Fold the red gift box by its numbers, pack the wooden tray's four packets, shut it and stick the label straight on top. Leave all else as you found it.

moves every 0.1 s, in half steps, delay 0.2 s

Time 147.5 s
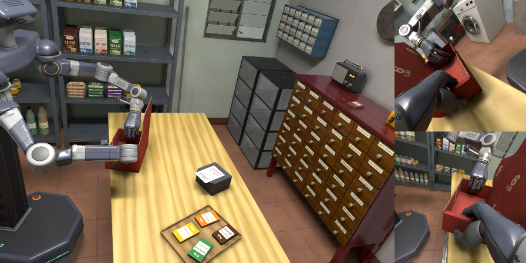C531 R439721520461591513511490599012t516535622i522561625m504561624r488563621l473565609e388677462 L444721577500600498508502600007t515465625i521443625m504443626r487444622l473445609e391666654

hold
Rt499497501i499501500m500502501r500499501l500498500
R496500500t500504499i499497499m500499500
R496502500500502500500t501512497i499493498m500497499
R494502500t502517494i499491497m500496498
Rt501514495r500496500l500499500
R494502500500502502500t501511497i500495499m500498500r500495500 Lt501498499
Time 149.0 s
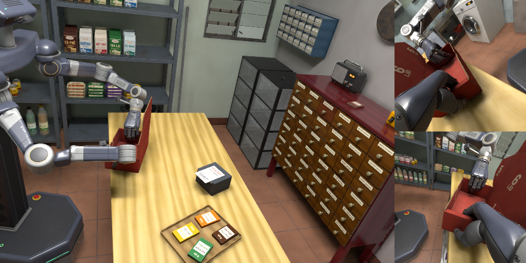C531 R439722520463592514511489599007t517537623i521558624m504559624r488558622l472563609e387679461 L444721577500600498508502600006t514465625i521443626m504444626r488444622l473445609e391667654

R492546497t499503499i500501500m500501501 Lt502497499
R490546497t499502499r500501500
R490544497497502518500t498501499i500502500 Li500501500
hold
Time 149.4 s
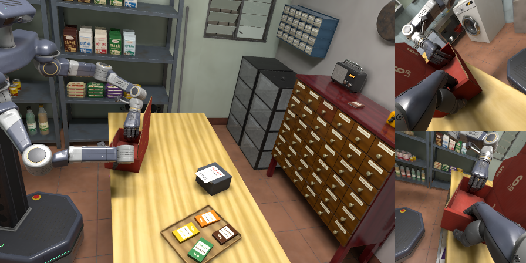C531 R440723521468594514511488599009t517535624i520558624m504560624r488558621l471563609e386679460 L443721577500600498508502600007t514465625i521443625m504444626r488444622l473445609e391667654

Rt498503499 Lt501495499i500502500
R488538495r500501500 Lt501496499
R488528495t499501500i500501501m500501500r500502500l501502500
R488518495t498497501i500504501m500503500r500505501l501503500 Lt501497499i500501499
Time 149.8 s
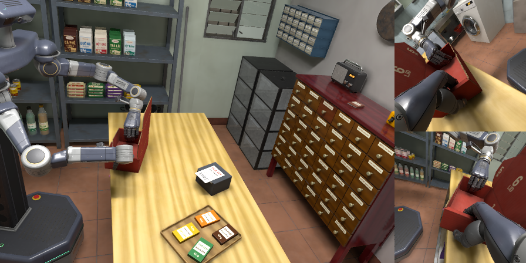C531 R440724521470594515511488599011t517534623i521559624m504561625r488559621l471563609e385679460 L443721577500600498508502600007t515465625i521443626m504444626r488444622l473445609e391667654

R490508497t499495501i500504501m500504500r500505501l501504500
R490500497l502503500
R492492497r500502500l502503500 Lt501496500r500501499
R492488499l502502500 Lt501494499i500502500
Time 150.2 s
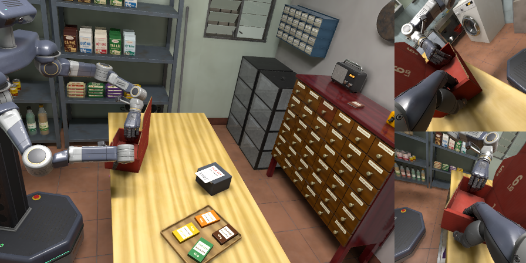C531 R440723521466593514511490599018t515531624i521563625m504564625r488564622l471566609e386679460 L444721577500600498508502600007t515465624i521443625m504444626r488444622l473445609e391667654

R494490498 Lt501493498m500502499
Rl501500500 Lt501495498
Rl500499500 Lt501496499r499500500
Lt501497499
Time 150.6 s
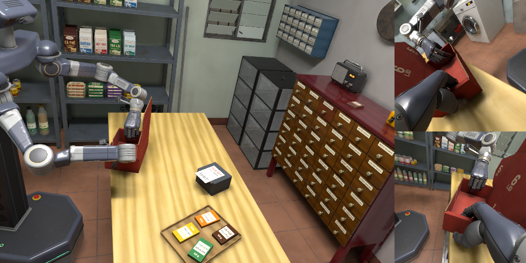C531 R439721520461591514512490599020t515529624i521564625m504565625r488565622l473568609e387678460 L444721577500600498508502600006t515465625i521443626m504444625r488444622l473444609e391667654

R498500500t500505500i500496500m500496500r500495500l499501500 Lt501497500i500501500m500501500
Lt501498500r500501500
R496500500m500496500 Lr501501500
R496502500500502500500t500504499i500497499m500499500
R496502500t501509497i500494498m500498499
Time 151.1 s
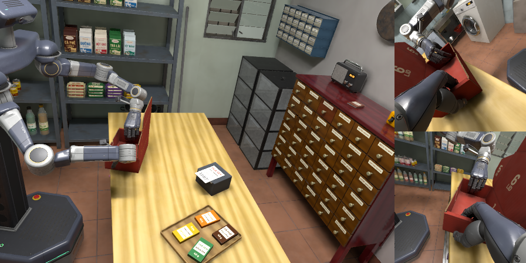C531 R439721520461591514512490599014t515532624i521561626m504562625r488561622l472568609e387678460 L444721577500600498508502600007t515465625i521443626m504443626r487444622l473445609e391667654

Rt501511496i500494498m500498499l500499500
R496504500t500507498i500496499r500494500
R496510500r500495500
R496516500r500498499 Lt500498499
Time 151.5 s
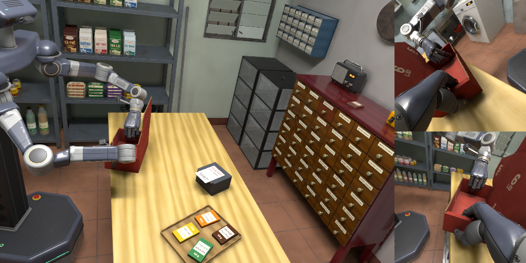C531 R438721520461591514513491599007t516537623i521558625m504560624r488560622l472569609e386678460 L444721577500600498508502600007t515466625i521443626m504444626r488444622l473445609e391667654

R496524500r500497499l501499500
R496530500r500498499
R496534498t500505498
R496540498t499505499
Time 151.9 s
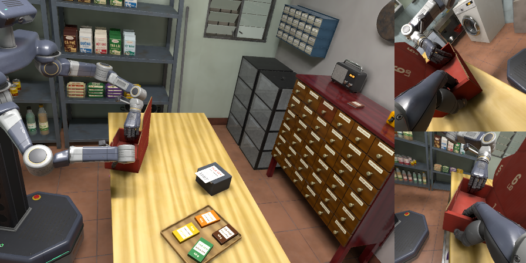C531 R438722520462591514513490599007t516537623i521557625m504559624r488558622l472568609e386679460 L444721577500600498508502600007t515466625i521443626m504444626r488444622l473444609e391667654

R496544498e503508512
R494548498t499506498e505508514
hold
Rt498506499i500499500m500501501
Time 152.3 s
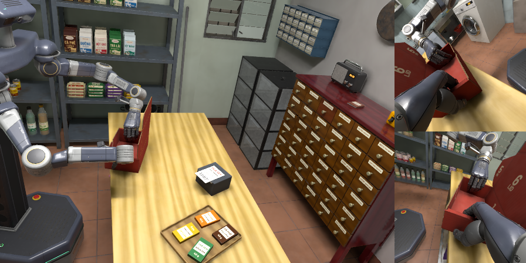C531 R439723521467593515512489599007t517535624i521556624m504559624r487557622l472567609e386679460 L443721577500600498508502600007t514466625i521443626m504444626r488444622l473445609e391667654

Rt498506499
Rt498507498i500498499
R490536497t499504499i500499500l501500500
R490524497496500522500t500501500i500500499r500499500l501500500
R490508499494500523500t500499500i500501500m500501499r500501500l500501500
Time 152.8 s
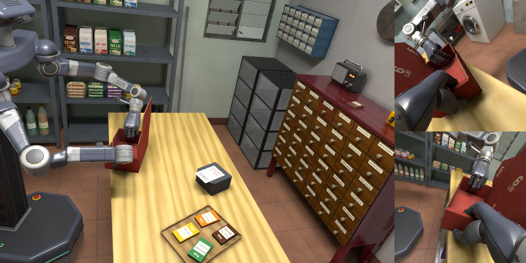C531 R439724521469594515511488599008t518535624i521556625m504560625r487557622l472567609e385680459 L443721577500600498508502600007t514466625i521443626m504444626r488444622l473445609e391667654

R492496499494500521500t500497500i500503500m500502500r500503500l500503500
R492488501495498510500t500496500i500504501m500504500r500504500l500504500
R496490502493496492500t500494500i500507500m500506500r501504499l500506500
R498492502492494477500t499495500i500507500m500505500r500508499l501505500
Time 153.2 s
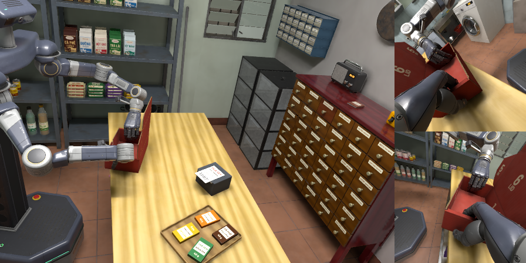C531 R439722520465593512512492599011t518534624i521558625m504560624r487559622l471568609e386678460 L444721577500600498508502600007t515466625i521443626m504444626r488444622l473445609e391667654

R500494500494494468500t498496500r500506500l501501500e482496477
R502498500493494464500l501497500
R502498500493494464500r500501500
R500498502496496470500t499499500
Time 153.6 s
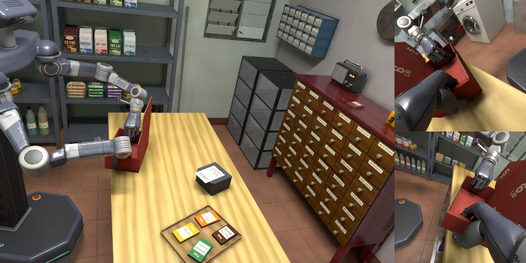C531 R439721521476597506508495600022t517528624i521565625m504566625r488566621l472573609e384678456 L444721577500600498508502600007t515466625i521443626m504444626r488444622l473445609e391667654

R500498502497498484500
hold
R498500500
Rm500501500
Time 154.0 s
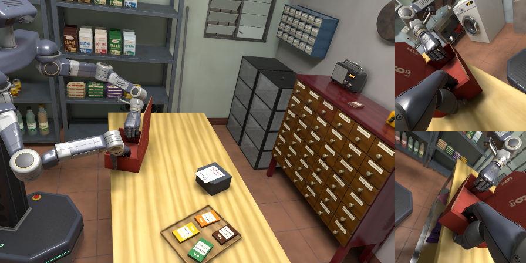C531 R441721520500600501504499600025t515527624i521567625m504566625r488568621l473570609e379679452 L444721577500600498508502600007t515466625i521443626m504444626r488444622l473445609e391667654

hold
hold
R498502498
hold
hold
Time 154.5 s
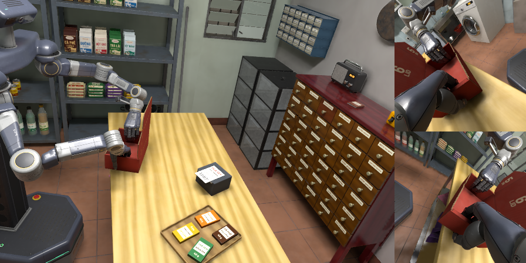C531 R441721520500600501503499600026t515527624i521567625m504567625r488568621l473570609e379679452 L444721577500600498508502600007t515466625i521443626m504444626r488444622l473445609e391667654

hold
Rt500504500i500497500m500496500r500495500l500495500 Lt500496499i499501499
Lt501490497i499504498m500502499r500502499
Rt500504500i500497500r500495500l500495500 Lt502484495i499506497m501504498
Rt500504500i500497500m500496500r500495500l500495500 L500500502t502481494i500508497m501505498r500503499
Ri500497500m500496500r500495500l500495500 Lt502482494r500502499
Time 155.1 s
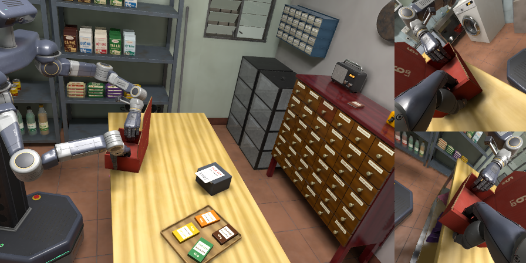C531 R441721520500600501503499600021t515529624i521565625m504565625r487564621l472566609e379679452 L444721577500600498508502600006t515465624i521444625m504444626r488444622l473445609e391667654

R498498502t499503500i500497500m500496500r500495500l500495500 Lm500505498
Rt499504500i500497500m500496500r500495500l500495500 Li499509497r500503499
R494500500i500496500m500496500r500501500l500495500 L496498500
R480500498t500504500m500496500l500495500 L482498499m500506497
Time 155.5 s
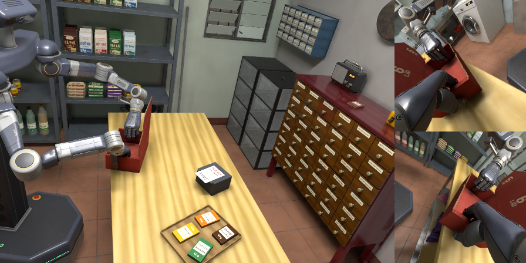C531 R441721520500600501503499600013t515533624i521561625m504560625r487559622l472560609e379679452 L444721578500600498508502600004t515463624i521444625m504444626r487444622l473445609e391667654

R463500495t500499500i500496500m500501500e477506482 L466498497
R455500491i500496500m500501500l501500500e470508478 L455498493
R457500491t501504499i500499500m500499500r500499500l501498499e470508480 L458500495
R474500496t502511497i500497498m500496499 L474500498
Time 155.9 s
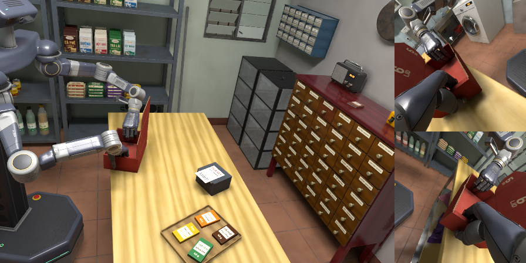C531 R437721520500600501503499600008t514535625i521558625m504558625r487560622l471556610e377680450 L440721577500600498508502600004t515463624i521444625m504444625r487444622l473445609e389667656

Rt502517495i500493497m501495498r500498499l501498499
Rt502517494i499492497m501495498r500497499
R500498498
Rm500495498r500499500
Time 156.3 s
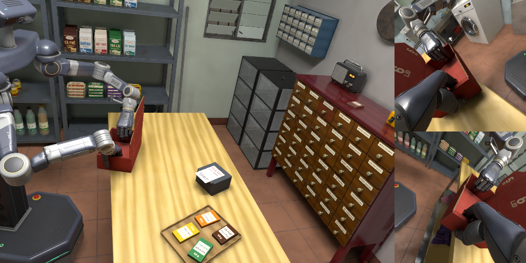C531 R432721519500600501503499600006t515537624i521557625m504557625r487559622l471556609e373681448 L435721576500600498508502600004t515463624i521444625m504444625r487444622l473444609e386667658

Ri500492497 B502495505
Rr501498499 B505486514
B508475524
B511466532
